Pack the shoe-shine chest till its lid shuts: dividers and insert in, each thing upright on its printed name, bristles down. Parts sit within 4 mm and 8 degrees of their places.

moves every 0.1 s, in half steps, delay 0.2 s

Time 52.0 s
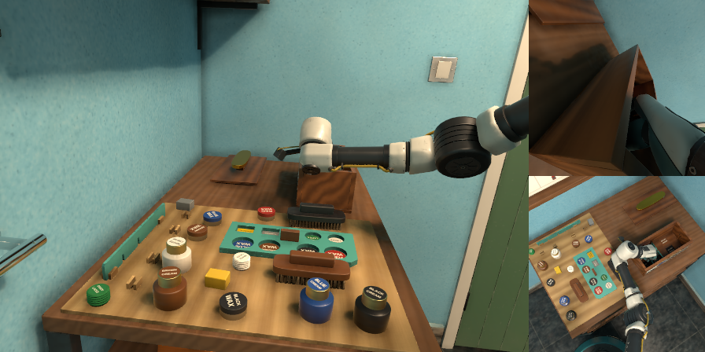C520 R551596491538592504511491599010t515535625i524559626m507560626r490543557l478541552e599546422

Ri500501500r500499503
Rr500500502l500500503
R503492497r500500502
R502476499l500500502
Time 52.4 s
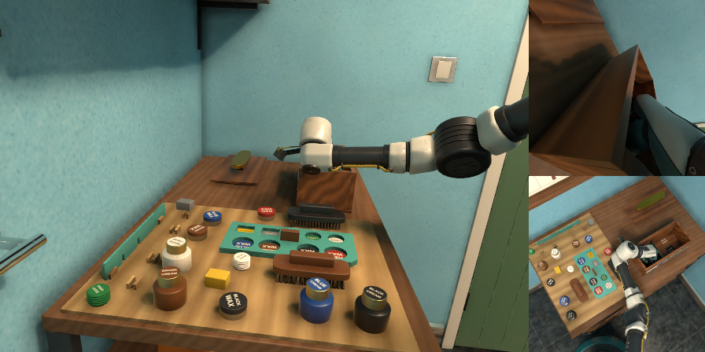C520 R551596491538592504511491599025t515527625i524567625m507567625r490541563l479539558e600546422

R502458499
R503438497r500499501
R502426496
R503420497r500499501
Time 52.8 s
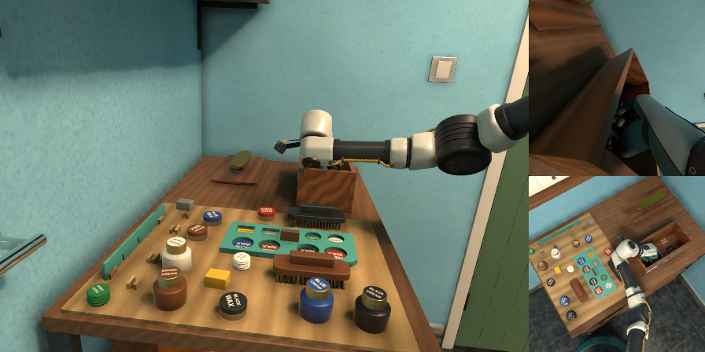C520 R551591491538592505511491599025t515527625i524567625m507567625r490541565l478539560e601546423

R502420496
R502424496
R502430499
R502444499
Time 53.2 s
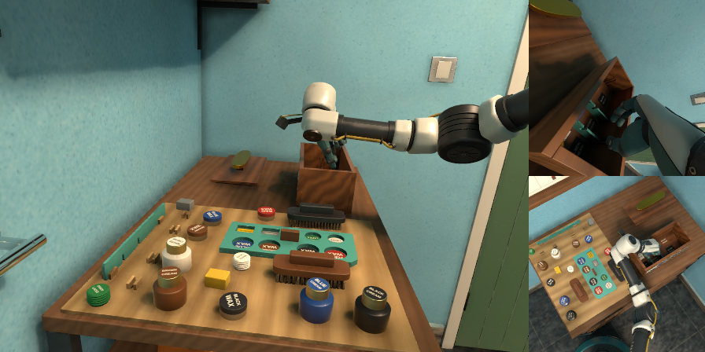C520 R551574491538592505511490599025t515527625i524567625m507567625r490540566l478539560e603541429

R500460497
R502478499
hold
hold
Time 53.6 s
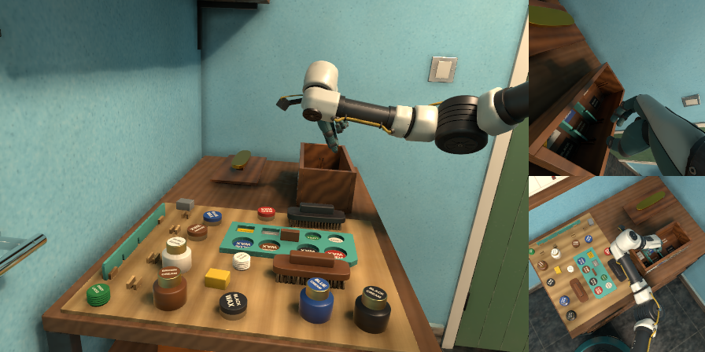C520 R551564491538592504511491599025t515527625i524567625m507567625r490540566l478539560e603537432

R502496496
hold
B499499502
B497496510
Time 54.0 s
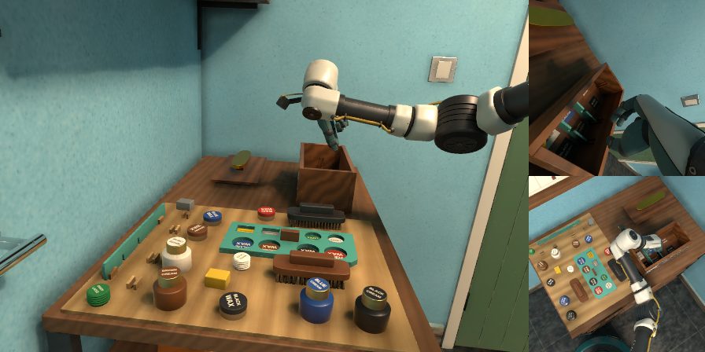C520 R551564491538592504511491599025t515527625i524567625m507567625r490540566l478539560e603537432

B494492520
B491487531
B488483541
B486480550
